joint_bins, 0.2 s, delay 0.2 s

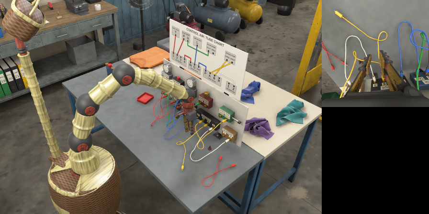R joints 29 19 29 81 1 45 -7, 601 -311 130, 11 -5 -99, 38 92 0, 26. Torso joints 169. Base. Camera -584 -1046 1394, 61 50 -61, 62 -78 -2

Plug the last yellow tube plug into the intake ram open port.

131 124 131 133 120 127 188 51 128 128 128 128
